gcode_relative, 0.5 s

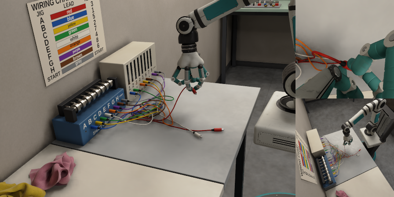R 434 134 119, -14 15 -98, -67 71 21, 18, tips 0 28 100, 26 -8 108, 11 4 140, -11 5 140, -26 -9 108. Camera -70 1227 666, 50 -75 -43, -85 -52 -8

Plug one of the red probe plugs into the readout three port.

G91 G1 X55.8 Y-22.5 Z11.2 A-0.5 B-0.4 C-31.8 S3.4
